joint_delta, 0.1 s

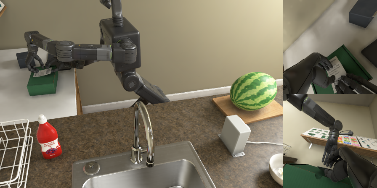R joints 0 34 -31 124 103 27 -66, 459 -120 945, 85 41 -33, 41 -12 90, 18, tips 15 29 124, 21 62 125, 4 61 125, -13 62 122, -28 64 109. L joints 99 -10 -94 52 88 -82 53, 518 -127 957, -42 6 -90, -89 15 43, 23, tips 15 -27 124, 21 -66 125, 4 -66 125, -12 -66 121, -27 -69 109. Torso joints 272. Base. Camera 391 1363 1740, -30 -75 -59, -93 36 2

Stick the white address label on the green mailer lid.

R499500500500498500502504t500497500i500500500m500499500r500500500l500500500 L495498498499497504501501t500500500i500500500m500500500r500500500l500500500
